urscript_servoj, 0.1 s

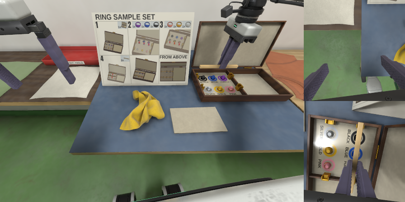R joints 121 43 -124 62 -65 91 -70, 555 -394 97, -1 0 -100, 99 -14 -1, 11. L joints 143 42 -123 97 -53 92 -136, 431 241 181, 0 0 -100, 0 -100 0, 128. Torso joints 208. Base. Head -9 49. Camera 147 -12 374, 65 -10 -75, -15 -99 0
servoj([2.1112, 0.7531, -2.1637, 1.0822, -1.1336, 1.5862, -1.2171]) # right
rq_move(233) # right
servoj([2.4894, 0.7403, -2.1546, 1.6972, -0.9310, 1.6074, -2.3706]) # left
rq_move(0) # left
set_torso([0.208])
set_base([0.000, 0.000, 0.0000])
set_head([-0.1504, 0.8504])

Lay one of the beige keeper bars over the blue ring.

servoj([2.0886, 0.7677, -2.1670, 1.0996, -1.1479, 1.5542, -1.2154]) # right
rq_move(243) # right
set_base([0.000, 0.000, 0.0001])
